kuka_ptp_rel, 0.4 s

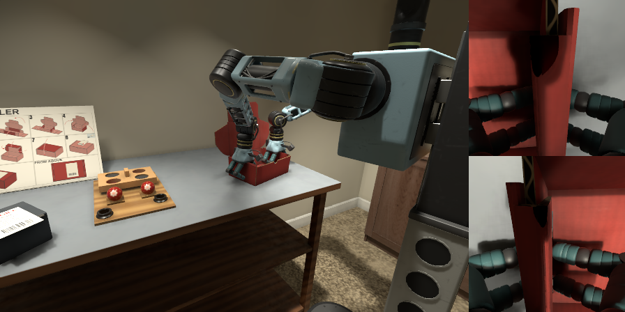R joints 90 29 -116 85 -89 66 145, 502 -144 3, 0 -4 -100, -3 100 -4, 8, tips 19 -12 107, 19 12 106, -19 12 107, -19 -11 106. L joints 99 9 -131 79 -73 58 153, 493 71 2, 0 8 -100, -4 100 8, 9, tips 19 11 107, 19 -15 107, -19 -14 106, -19 10 105. Torso joints 660. Base. Camera -147 684 385, 71 -64 -30, -66 -75 2

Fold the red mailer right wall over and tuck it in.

R: PTP_REL {A1 -1.18, A2 -1.60, A3 -0.27, A4 -2.49, A5 -0.03, A6 0.14, A7 -0.71}
R: GRIP(6.6)
R: SET_middle({middle_x 0.0, middle_y -1.1, middle_z -0.5})
R: SET_ring({ring_x 0.0, ring_y 0.7, ring_z 1.3})
L: PTP_REL {A1 -1.45, A2 -0.94, A3 -0.23, A4 -2.20, A5 0.06, A6 0.28, A7 -0.63}
L: GRIP(8.6)
SET_torso({t1 -0.9})
